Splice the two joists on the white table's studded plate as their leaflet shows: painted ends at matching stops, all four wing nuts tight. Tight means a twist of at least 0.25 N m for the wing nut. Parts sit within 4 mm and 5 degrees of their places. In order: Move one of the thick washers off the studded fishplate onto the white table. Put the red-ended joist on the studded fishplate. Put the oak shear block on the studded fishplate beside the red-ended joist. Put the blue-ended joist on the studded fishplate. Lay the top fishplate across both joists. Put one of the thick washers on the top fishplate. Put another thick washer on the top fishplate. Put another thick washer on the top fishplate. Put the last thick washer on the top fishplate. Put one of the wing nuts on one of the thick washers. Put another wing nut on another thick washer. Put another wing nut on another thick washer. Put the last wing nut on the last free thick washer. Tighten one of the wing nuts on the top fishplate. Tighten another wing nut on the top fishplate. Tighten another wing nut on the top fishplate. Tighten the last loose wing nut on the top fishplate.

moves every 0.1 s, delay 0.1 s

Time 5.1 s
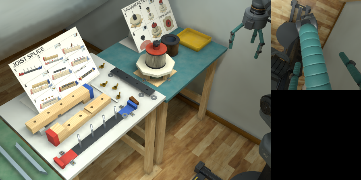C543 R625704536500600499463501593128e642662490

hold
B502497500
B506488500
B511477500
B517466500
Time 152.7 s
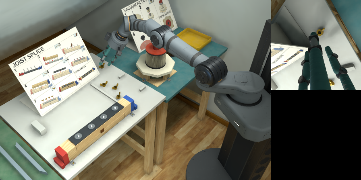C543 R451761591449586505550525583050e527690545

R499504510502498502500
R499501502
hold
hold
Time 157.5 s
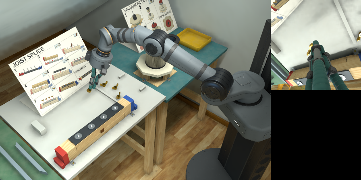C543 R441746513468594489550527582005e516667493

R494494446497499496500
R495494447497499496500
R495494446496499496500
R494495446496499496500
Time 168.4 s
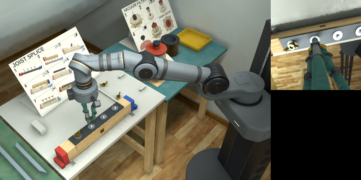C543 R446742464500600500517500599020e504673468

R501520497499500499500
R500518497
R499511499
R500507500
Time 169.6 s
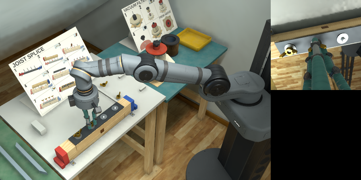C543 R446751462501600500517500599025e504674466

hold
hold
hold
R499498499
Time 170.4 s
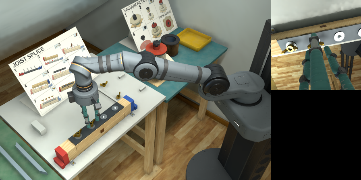C543 R446742465500600500515500599044e505671469

R503485539500491502500
R503496547500489502500
R503504551501488502500e506490526
R504509551501488502500e506494524
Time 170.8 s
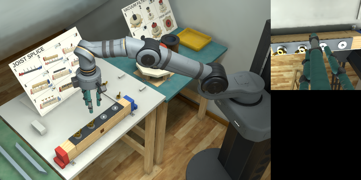C543 R447739484497600500500500600044e508663479

R505512549501489502500e505495526
R504514550501489502500
R504517552501489502500
R504518551501488503500
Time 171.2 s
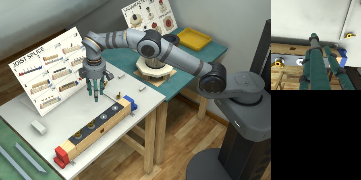C543 R449745506494600500482499598044e510662492

R504517550501488503500
R504516550501489503500
R504517551502489503500
R504517551502488502500
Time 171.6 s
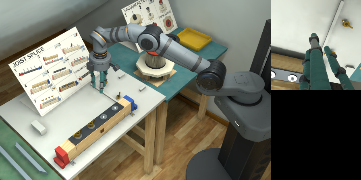C543 R451753529490600500465497594044e511666507

R504517550502488502500
R503517548502489503500
R503518540501491503500
R502517530501494502500
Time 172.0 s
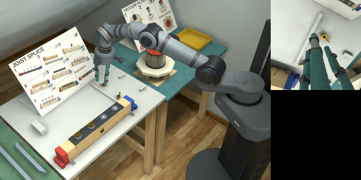C543 R453761549487599499450494586044e513675522

R500510517501497501500
R499503506
hold
hold
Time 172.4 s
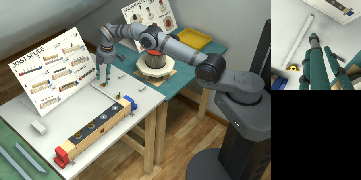C543 R453763553486599500447493585044e513678525

R499510498503500497500
R498519497505500495500
R497520497
R498515500501501499500
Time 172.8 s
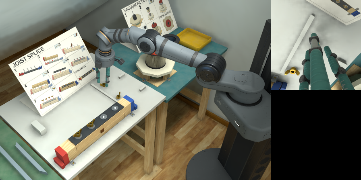C543 R452770552491600504447492584044e511685523

R499508501
R499502500500500500500
R499500500
hold
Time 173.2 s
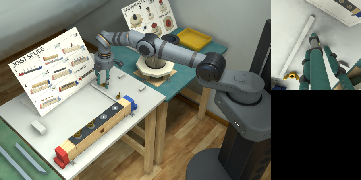C543 R452772552491600504447492585044e510688524

R500500500500500500466
R500500500
hold
hold
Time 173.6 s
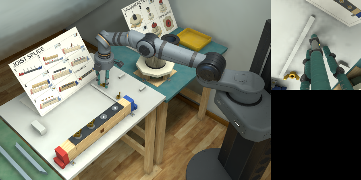C543 R452772553491600504447492585030e510688524

hold
hold
hold
hold
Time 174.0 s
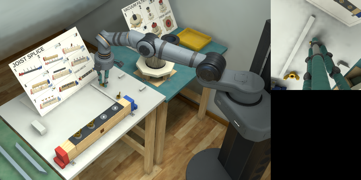C543 R452772553491600504447492585020e510688524

R500498499
R501491493
R501483485
R502480471500500499500
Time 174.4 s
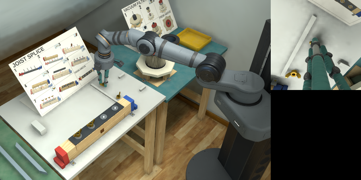C543 R452768549491599504447492585020e510681521

R503482459499500498500
R503483452499500497500
R503483450e499476464
R503483450499500497500e501480464
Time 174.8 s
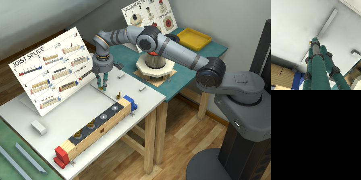C543 R453760530493600503447493585020e510668506

R503482449e501481466
R503482450499500498500e502482467
R503483450499500497500
R503482449
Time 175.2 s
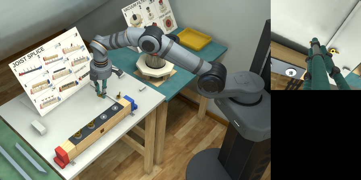C543 R454752508496600502447496585020e512660491

R503482449499500498500
R503483450498500498500
R503483452498500498500
R502485457499500498500
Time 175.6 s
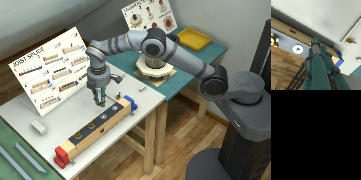C543 R456744486498600501447499585020e514655478

R502489466
R501494481499500499500
hold
hold
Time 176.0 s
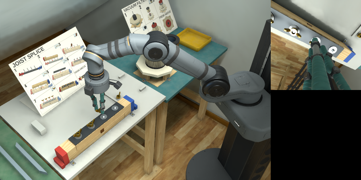C543 R456741476500600500447500585020e514654473

hold
R505510500499499501500
R509518501
R507516502499500501500
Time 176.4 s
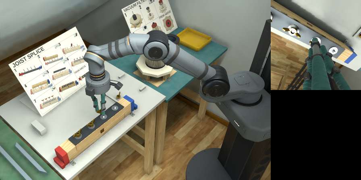C543 R458745477499600499446501584020e515653473

R502511501
R500509501
R500507500
hold
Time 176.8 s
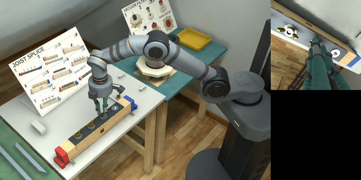C543 R459749477499600498446501584020e515653474

hold
R500502501500500500524
hold
hold
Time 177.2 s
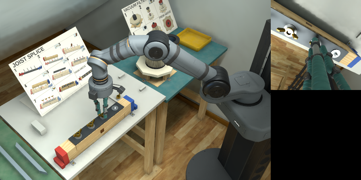C543 R459750477499600498446501584027e515654474

hold
hold
hold
R500498500
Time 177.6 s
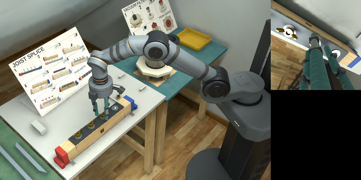C543 R459750477499600498446501584044e515654474

R500487500
R500477502
R503481510500502500500
R506491521500504499500
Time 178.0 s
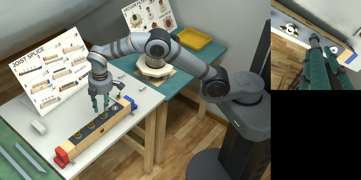C543 R459743479498600498447501585044e517651475

R509500534500507499500
R511506543501509499500
R513511548501510500500
R513515549500511500500
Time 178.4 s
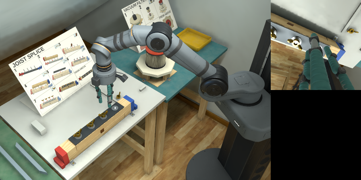C543 R464745496499600499458500591044e518649484

R513518549500511499500
R512521549501510499500
R512526545501509500500
R512530542501509500500
